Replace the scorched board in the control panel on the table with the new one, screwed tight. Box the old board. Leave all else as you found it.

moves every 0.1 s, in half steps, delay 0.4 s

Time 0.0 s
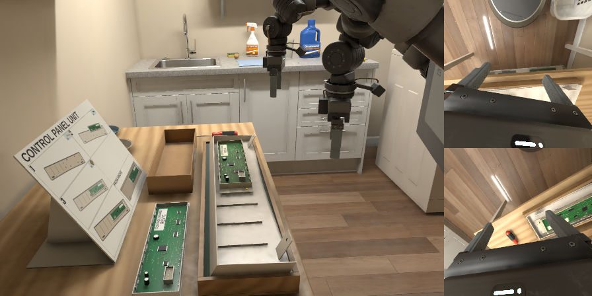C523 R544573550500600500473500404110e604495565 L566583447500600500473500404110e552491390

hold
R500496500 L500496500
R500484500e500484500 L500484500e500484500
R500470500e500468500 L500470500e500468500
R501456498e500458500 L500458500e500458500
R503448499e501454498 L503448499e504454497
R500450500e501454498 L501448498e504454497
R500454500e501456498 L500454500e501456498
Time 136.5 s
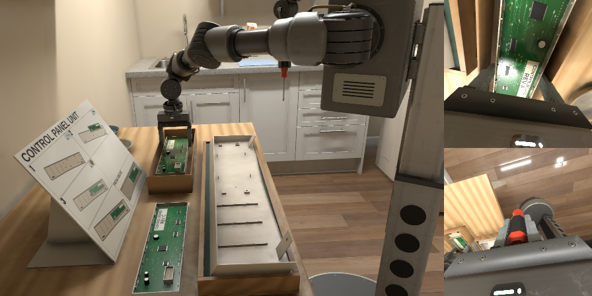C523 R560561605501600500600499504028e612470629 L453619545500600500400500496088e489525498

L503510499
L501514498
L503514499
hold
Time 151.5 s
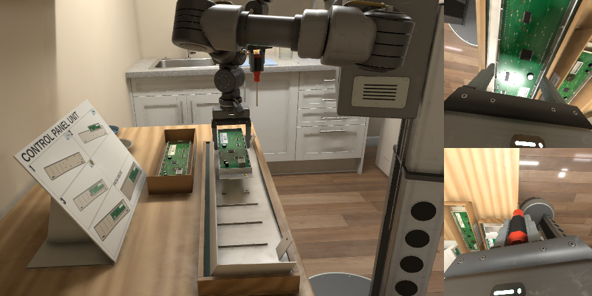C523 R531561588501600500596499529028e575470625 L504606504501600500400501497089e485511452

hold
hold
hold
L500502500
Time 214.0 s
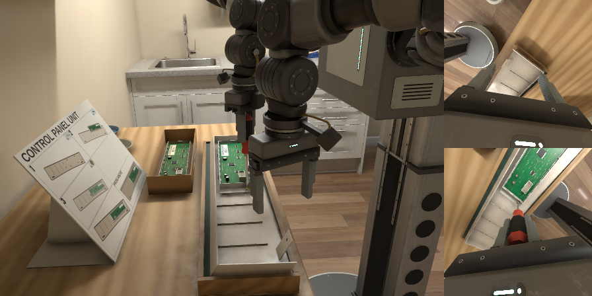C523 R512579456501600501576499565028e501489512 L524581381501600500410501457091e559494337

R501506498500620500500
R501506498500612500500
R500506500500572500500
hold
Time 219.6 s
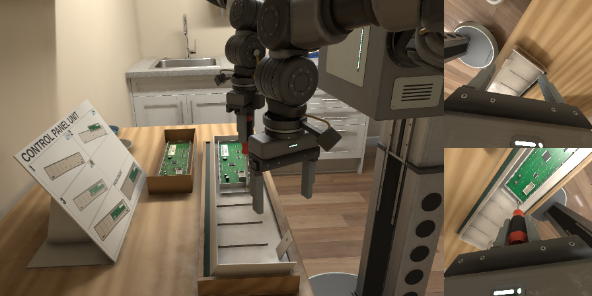C523 R512580456500600500569499572028e501490512 L524581381501600500410501457091e559494337

R503506499500620500500
R501506498500620500500e497508501
R500506500500612500500e500500500
R500506500500570500500
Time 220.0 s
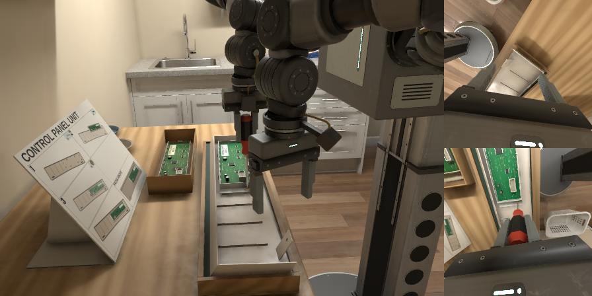C523 R513580456501600501600499491028e501489512 L524581381501600500410501457091e559494337

R500506500
R500506500498506499500
hold
hold
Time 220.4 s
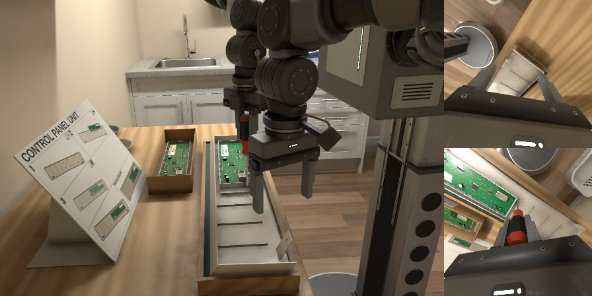C523 R513580455501600501568500426028e501490511 L524581381501600500410501457091e559494337

R500500500
R500496500500494500500
R500494500500454500500
R500496500498412499500e510476498
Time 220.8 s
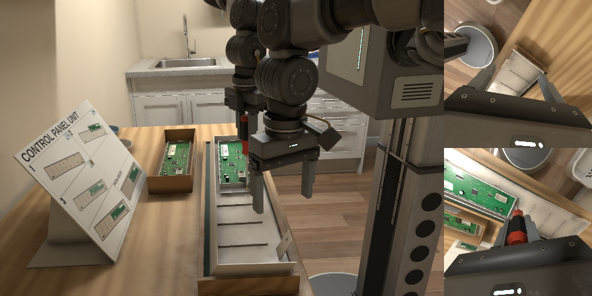C523 R513580456501600500566500425028e501490512 L524581381501600500410501457091e559494337

R501498503498396499500
R499498502498392499500
R497498501498392499500
R497500501499392502500e513474493
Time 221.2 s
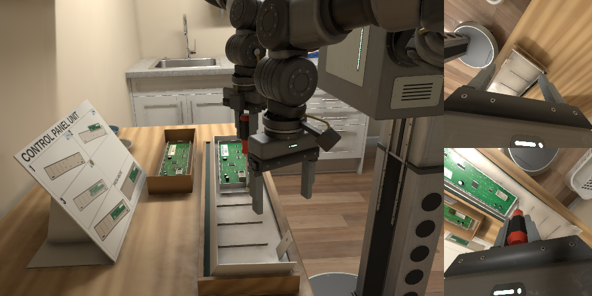C523 R513579455501600500588499452028e502487512 L524581381501600500410501457091e559494337

R499500502499392502500
R500500500498392499500
R500498500498392499500e514476494
R500498500498392499500
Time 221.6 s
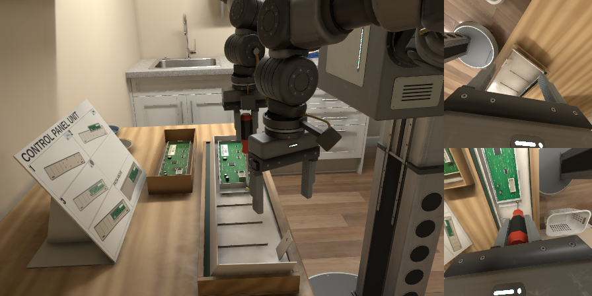C523 R512579456501600500595499532028e504483511 L524581381501600500410501457091e559494337

R500498500499390502500
R500500500499390502500e517478489
R500500500498392499500
R498498499498392499500e519478490
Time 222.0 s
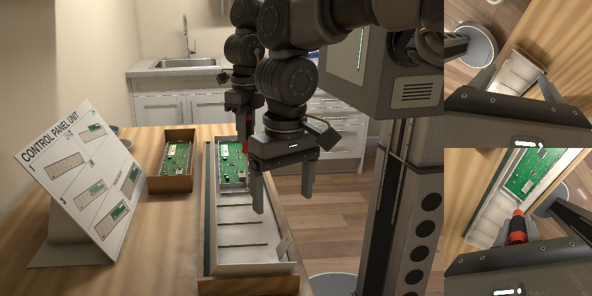C523 R512579456501600500541499591028e507478510 L524581381501600500410501457091e559494337

R498498499498392499500
R501498498498392499500e504496497
R503500499498390499500
R500500500497390501500e497502501
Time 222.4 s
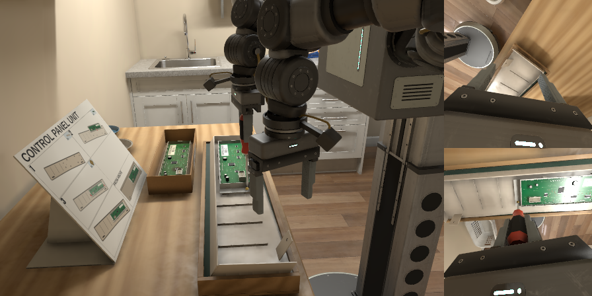C523 R512579455501600500460500592028e511473507 L524581381501600500410501457091e559494337

R500500500497392501500
R503500499500392500500e500502500
R503498499500390500500
R503498499498392499500e497502501
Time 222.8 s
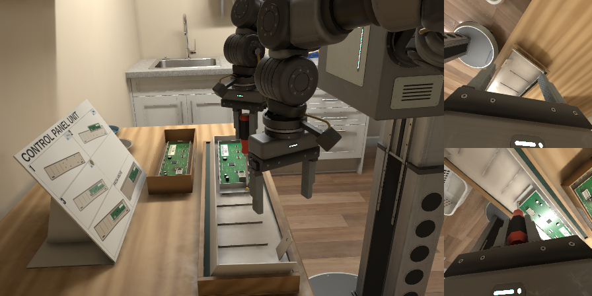C523 R512579455501600500409501542028e512472507 L524581381501600500410501457091e559494337

R502498501498390499500
R501500503498390499500e496504503
R501500503500390500500
R500500500500398500500e501500498
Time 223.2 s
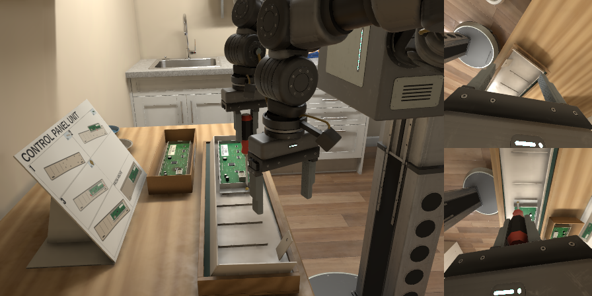C523 R513579455501600500412501453028e512472507 L524581381501600500410501457091e559494337

R501504498500436500500
R500510500500486500500e486518504
R500508500500546500500
R499506502500594500500
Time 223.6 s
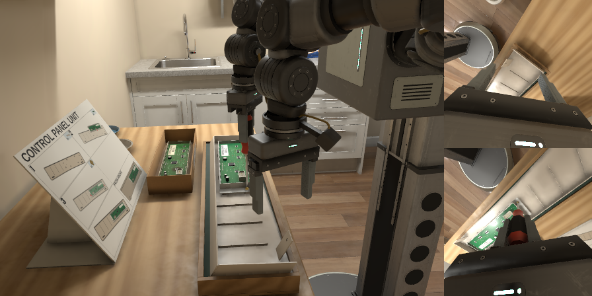C523 R513579455501600500473501404028e512472506 L524581381501600500410501457091e559494337

R499506502500616500500
R499506502500620500500
R500506500500620500500
R499506502500620500500
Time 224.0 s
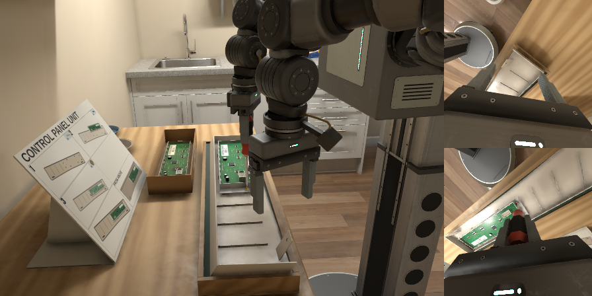C523 R513580455501600501449501414028e509476507 L524581381501600500410501457091e559494337

R499506502501620498500e485526508
R497506501501620498500
R499506502500622500500
R501506503500622500500e489522508
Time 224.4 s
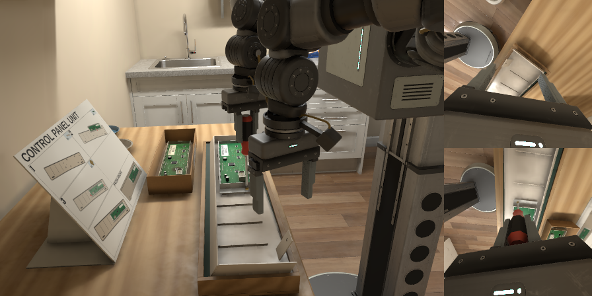C523 R512580455500600500401500486028e505481509 L524581381501600500410501457091e559494337

R499506502500620500500
R500506500500620500500e490522506
R500506500500622500500
R500506500500620500500e494512503
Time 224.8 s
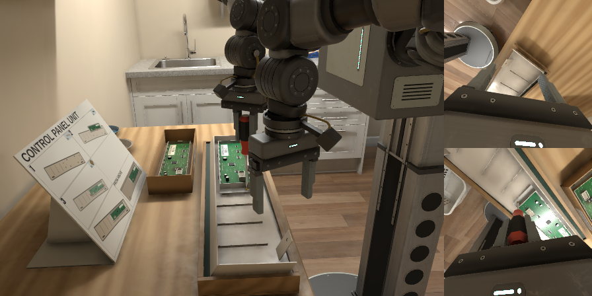C523 R512580455501600500427500568028e502486511 L524581381501600500410501457091e559494337

R502506501500620500500e496506503
R502506501500620500500e496506503
R502506501500620500500e499500502
R500506500500620500500
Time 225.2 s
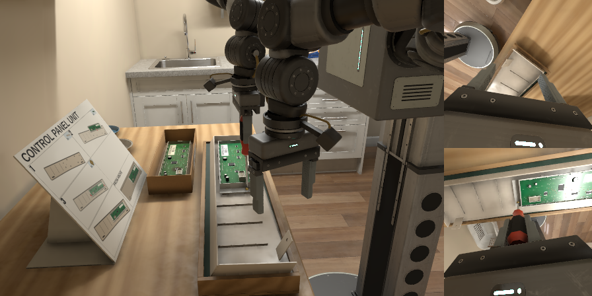C523 R512580456501600501508499600028e501489511 L524581381501600500410501457091e559494337

R500506500500618500500e499504502
R500506500500620500500e499502502
R503506499500620500500e496510503
R501506498500620500500e500500500
